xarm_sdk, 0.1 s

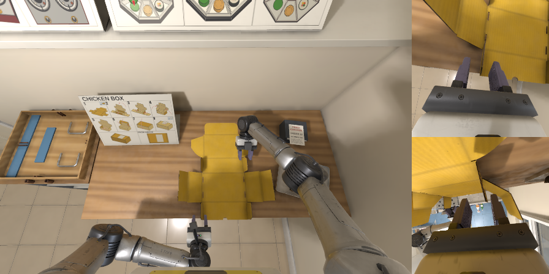R 424 -196 80, -74 0 -67, 1 -100 0, 40. L 136 27 79, 75 1 -67, 1 -100 0, 40. Base. Head 0 69. Camera 216 0 886, 36 0 -93, 0 -100 0
right.set_servo_cartesian([423.7, -196.0, 79.7, -179.9, 48.1, 0.5])
right.set_gripper_position(360)
left.set_servo_cartesian([136.2, 27.4, 79.5, -179.7, -48.3, 0.3])
left.set_gripper_position(358)
base.move(0.0, 0.0, 0.0)
head.move(0.1, 68.8)

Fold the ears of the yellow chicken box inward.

right.set_servo_cartesian([424.7, -200.0, 79.8, -180.0, 47.9, 0.5])
left.set_servo_cartesian([137.2, 23.4, 79.5, -179.6, -48.2, 0.3])
base.move(0.0, 0.1, 0.0)
